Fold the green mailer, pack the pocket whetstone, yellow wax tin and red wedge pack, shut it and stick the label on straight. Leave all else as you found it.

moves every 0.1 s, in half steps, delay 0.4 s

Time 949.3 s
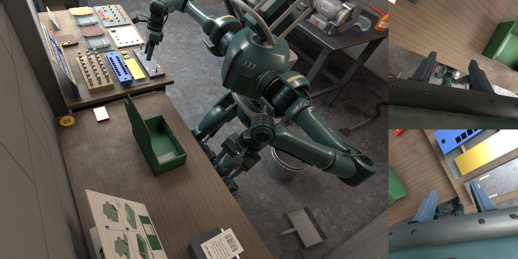C549 R464670493480596479476516596060e501637573 L542670350472596495432484572060e630636338

B518499546
B522499556
B522499555
B518499543
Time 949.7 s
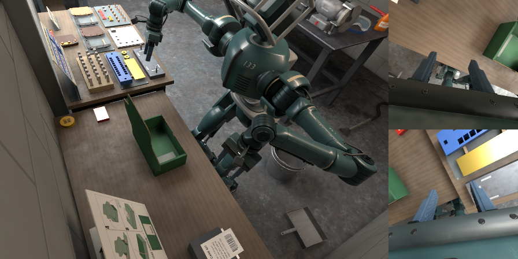C549 R463670491480596479474516595060e499637572 L544670349472596494431485570060e630635338

L502498501 B511499527
hold
R502500501500500500500
hold
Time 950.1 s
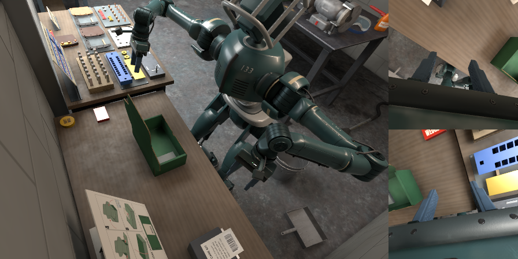C549 R452670467484596476459516590060e477637554 L554671339474596490421484559060e641635342

hold
hold
hold
R463508476502508504504
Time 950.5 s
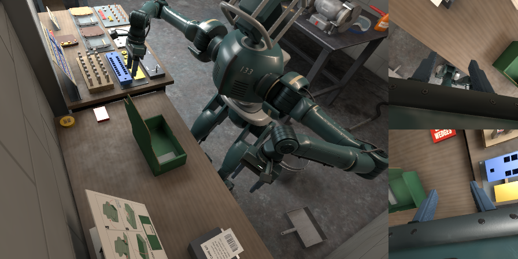C549 R451670463485596476457516589060e470637548 L557670338474596489419484556060e644636344

R426516452503516508508
R411522441505518510500
R408520441504518511504
R409520443502518510500
R408520441504518511504e463490426
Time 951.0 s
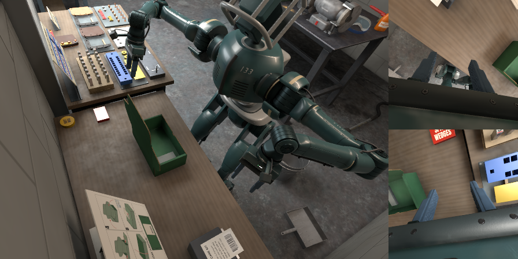C549 R450671462484596476457516589060e468636546 L557670338474596489419485556060e644636344

R409520443502518513500e467490422
R411518441502518513504e471494420
R409520443504518511500e475498415
R411520444504520511505e479500408
